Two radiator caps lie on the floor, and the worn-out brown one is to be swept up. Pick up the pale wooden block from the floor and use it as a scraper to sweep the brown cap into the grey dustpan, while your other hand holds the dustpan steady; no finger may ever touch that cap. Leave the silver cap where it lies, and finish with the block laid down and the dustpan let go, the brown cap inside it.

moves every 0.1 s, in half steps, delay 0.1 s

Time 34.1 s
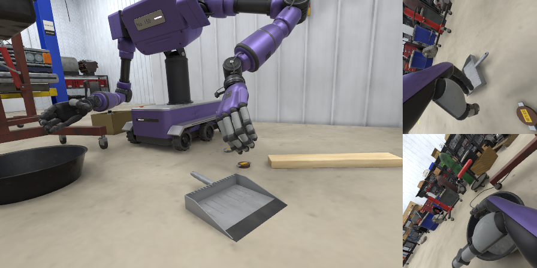C512 R330519519555511417417518447168t526481716i537682718m507683719r478684713l451681680e336501717 L538557457541590484559487580056t526459717i537377720m507377719r479376713l452372691e619412534

L452502490501508503500e485566513
L450502489500508504500e483570519
L447506487498510504500e478584525
L437508485499512502500e469602530
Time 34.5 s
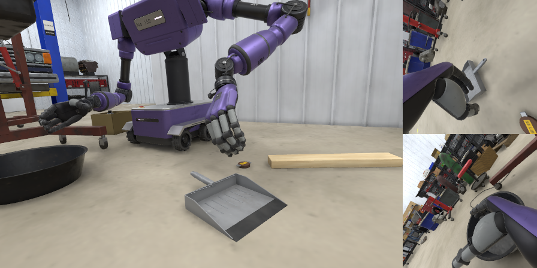C512 R330519519555511417417518447168t526481716i537682718m507683719r478684713l451681680e335501717 L528558454543589483562484577056t526459717i537377720m507377719r479376713l452372691e616424535

L428510484499512502500e458614532
L419508481499512502500e443622534
L411510478497514501500e429626532
L405516478498516499500e422608509
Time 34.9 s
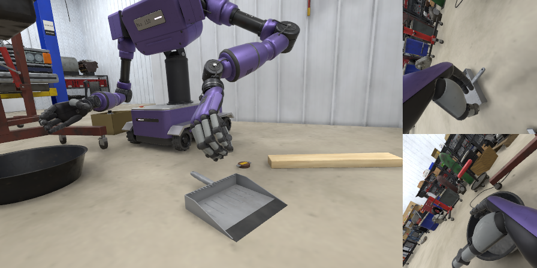C512 R330519519555511417417518448168t526481716i537682718m507683719r478684713l451681680e336501717 L513560450544588481568481571056t526459717i537377720m507377719r479376713l452372691e607446540

L402518479498516499500
L413512479497514501500
L438506486498512505500
L466504494497508507500
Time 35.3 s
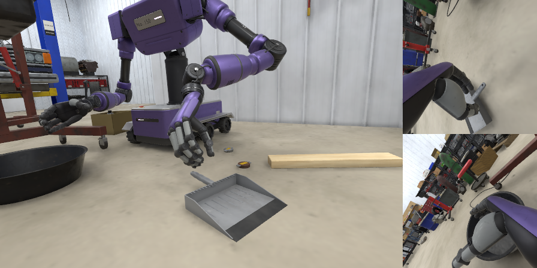C512 R330519519555511417417518448168t526481716i537682718m507683719r478684713l451681680e336501717 L492564445547585477574476563056t526459717i537377720m507377719r479376713l452372691e588466536

L487502499
hold
hold
hold
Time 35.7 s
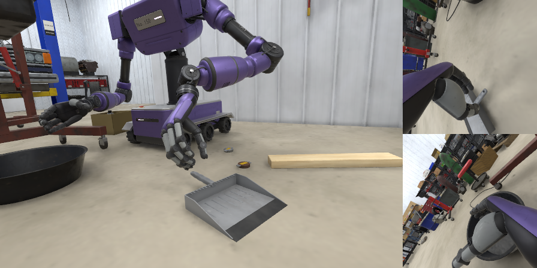C512 R330519519555511417417518447168t526481716i537682718m507683719r478684713l451681680e335501717 L488564444545586475576478561056t526459717i537377720m507377719r479376713l452373691e588466536

hold
hold
hold
hold
L504512500
